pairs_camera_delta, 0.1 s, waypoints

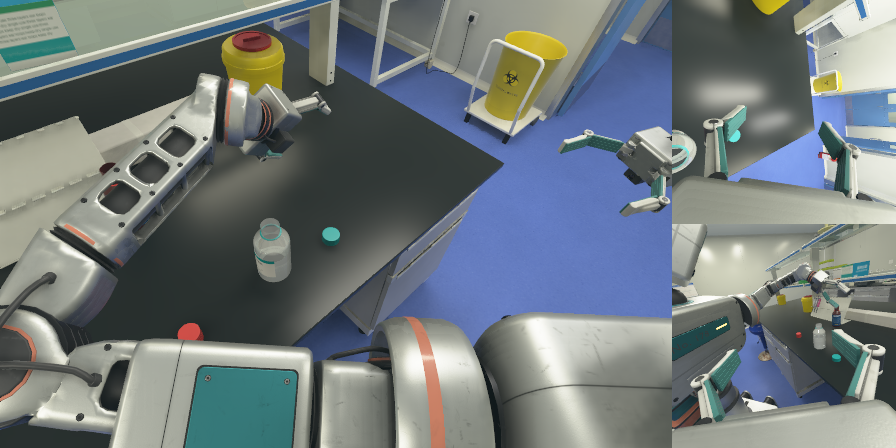R 445 -82 640, -94 26 -21, -33 -77 55, 144. L -72 -183 724, 28 -14 95, 75 -58 -31, 120. Camera 769, 7 -63 -77

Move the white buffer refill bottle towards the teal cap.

R: position x=+0 y=+0 z=-1 rotation rx=+0.1 ry=+0.0 rz=+0.0 grip=+1 | L: position x=-19 y=+70 z=-22 rotation rx=-11.9 ry=-13.4 rz=+6.9
